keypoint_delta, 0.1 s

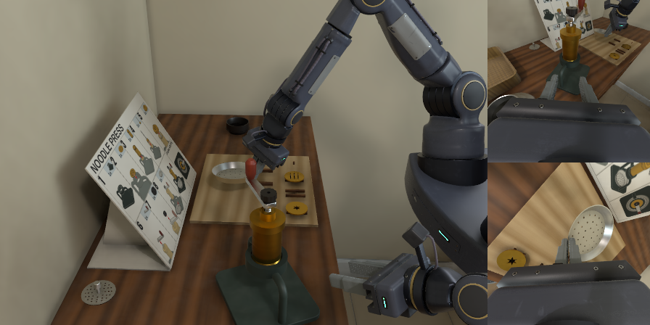R 22 640 1057, -34 92 17, -69 -37 63, 3. L 169 538 573, -64 41 65, 74 6 68, 42. Base. Camera 731, 0 50 87, 100 0 0

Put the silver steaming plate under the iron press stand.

R537482473501501470505508464 L500500501 B500500500
